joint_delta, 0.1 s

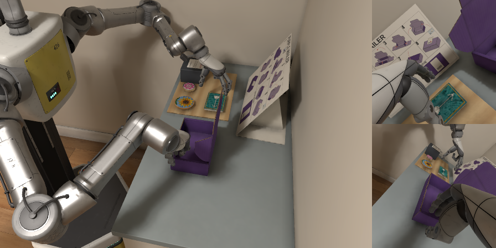R joints 50 52 -43 117 84 -69 -14, 580 -118 901, 0 1 -100, 19 98 1, 32, tips 15 27 134, 25 74 135, 6 76 135, -11 43 70. L joints 46 70 -51 121 49 -64 54, 641 290 905, 1 -1 -100, -98 20 -1, 101, tips 9 7 134, 26 -110 135, 7 -109 135, -11 -43 71. Torso joints 663. Base. Camera 773 -782 1689, -17 72 -68, 97 22 -1

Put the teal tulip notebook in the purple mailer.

R474529520526472519592501t500500500i500500500m500499500r500500501 L497482500483455456571499t500500500i500500500m500500500r500500500 B500500500
